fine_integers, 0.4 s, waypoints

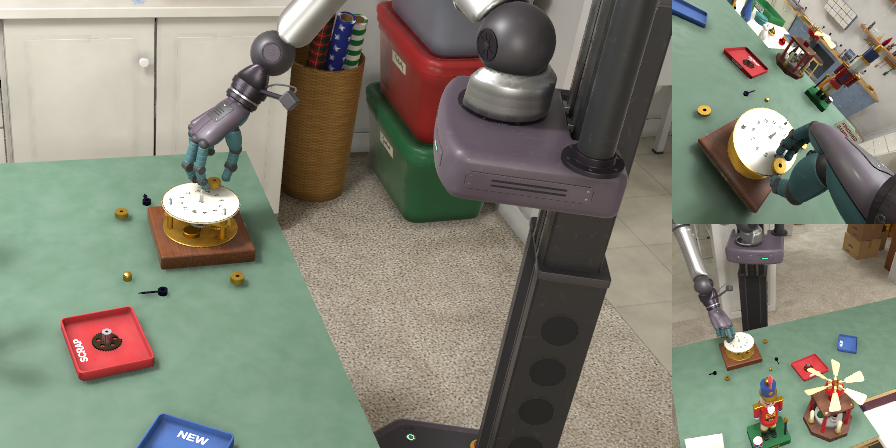R 515 -60 99, -1 0 -100, 76 65 -1, 30, tips 15 24 124, 24 69 126, 6 69 125, -10 41 62, -22 40 56. Base. Camera 260 1416 977, 2 -84 -54, -99 -9 11
51470,-5959,9875,-13104,-28460,42,2959,1483,2442,12405,2403,6908,12556,578,6893,12480,-1037,4144,6220,-2170,3968,5623,0,0,0

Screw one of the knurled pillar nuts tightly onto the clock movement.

51576,-5881,9819,-6779,-30637,40,2966,1496,2382,12413,2404,6867,12561,574,6927,12487,-1037,4142,6419,-2191,3998,5767,-82,-12,-1
